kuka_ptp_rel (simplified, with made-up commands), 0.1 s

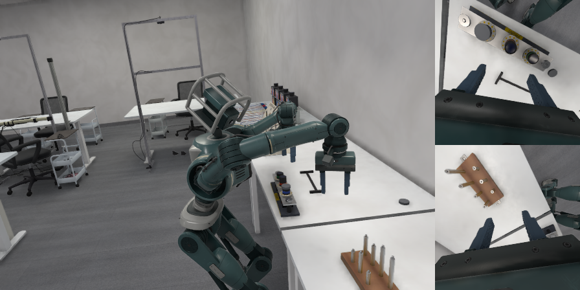R joints 140 40 -130 74 -55 97 115, 499 -315 268, 1 1 -100, -100 3 -1, 55. L joints 114 35 -79 119 -61 101 -62, 318 102 212, 0 0 -100, -51 86 0, 80. Torso joints 320. Base. Camera 460 -1242 747, -32 89 -32, 95 30 -11

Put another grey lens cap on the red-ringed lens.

R: PTP_REL {A1 0.00, A2 -0.06, A3 0.01, A4 -0.01, A5 0.01, A6 0.01, A7 0.04}
L: PTP_REL {A1 -0.02, A2 0.09, A3 0.01, A4 0.04, A5 -0.01, A6 0.00, A7 -0.05}
SET_base({forward 0.0, left 0.0, turn_left 0.37})
